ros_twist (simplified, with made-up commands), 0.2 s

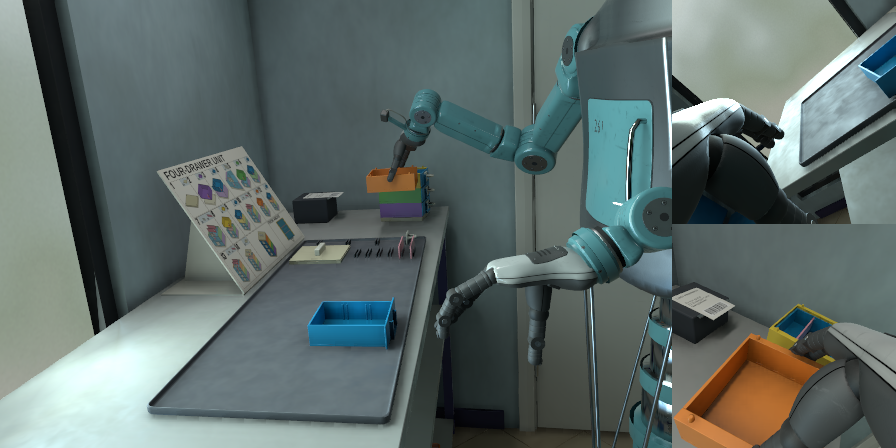R 429 -603 957, 43 -7 -90, -17 -99 0, 96, tips 16 -14 122, 21 113 120, 4 112 123. L 388 243 883, 42 0 -91, -91 0 -42, 96, tips 15 12 123, 21 -106 124, 4 -106 125. Base. Camera 530 842 1184, 4 -97 -23, -100 -2 -9

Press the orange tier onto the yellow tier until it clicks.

right_twist: {linear: {x: -0.074, y: -0.137, z: 0.161}, angular: {x: 0.00, y: -0.01, z: -0.15}}
right_gripper: {position: 0.096}
right_thumb: {thumb_x: -0.009, thumb_y: -0.010, thumb_z: 0.001}
right_index: {index_x: 0.000, index_y: 0.000, index_z: 0.000}
right_middle: {middle_x: 0.001, middle_y: -0.006, middle_z: -0.001}
left_twist: {linear: {x: 0.000, y: 0.000, z: 0.000}, angular: {x: 0.00, y: 0.00, z: 0.00}}
left_gripper: {position: 0.096}
left_thumb: {thumb_x: 0.000, thumb_y: 0.000, thumb_z: 0.000}
left_index: {index_x: 0.000, index_y: 0.000, index_z: 0.000}
left_middle: {middle_x: 0.000, middle_y: 0.000, middle_z: 0.000}
cmd_vel: {linear: {x: 0.000, y: 0.000}, angular: {z: 0.00}}
